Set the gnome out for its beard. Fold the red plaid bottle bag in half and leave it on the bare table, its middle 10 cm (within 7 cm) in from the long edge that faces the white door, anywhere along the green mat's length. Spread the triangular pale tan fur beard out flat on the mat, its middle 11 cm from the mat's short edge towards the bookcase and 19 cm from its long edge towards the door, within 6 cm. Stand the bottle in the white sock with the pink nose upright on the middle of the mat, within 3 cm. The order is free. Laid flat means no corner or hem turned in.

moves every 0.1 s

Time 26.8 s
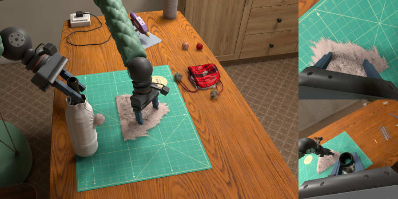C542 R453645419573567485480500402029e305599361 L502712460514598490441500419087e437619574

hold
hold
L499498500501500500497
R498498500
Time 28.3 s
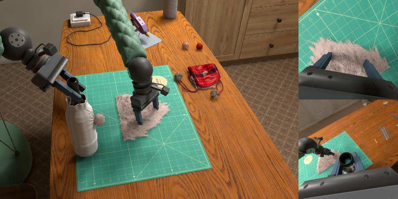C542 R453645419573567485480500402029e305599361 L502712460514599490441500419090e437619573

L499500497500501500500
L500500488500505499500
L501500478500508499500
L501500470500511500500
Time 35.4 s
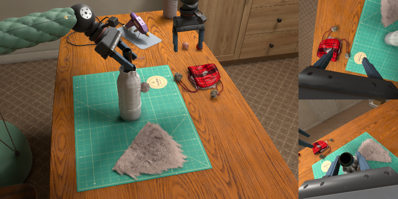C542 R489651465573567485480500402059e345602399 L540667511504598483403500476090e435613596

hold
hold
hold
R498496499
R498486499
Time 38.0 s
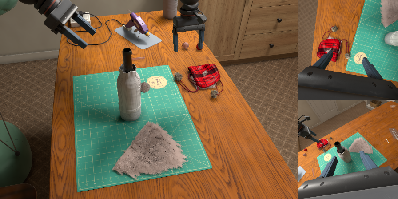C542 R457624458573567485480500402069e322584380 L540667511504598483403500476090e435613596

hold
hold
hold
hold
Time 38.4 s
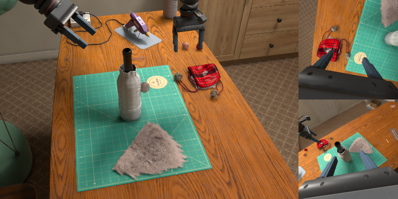C542 R457624458573567485480500402069e322584380 L540667511504598483403500476090e435613596

hold
hold
hold
hold
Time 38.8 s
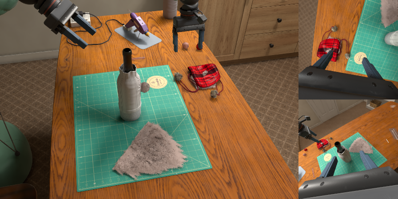C542 R457624458573567485480500402069e322584380 L540667511504598483403500476090e435613596

done
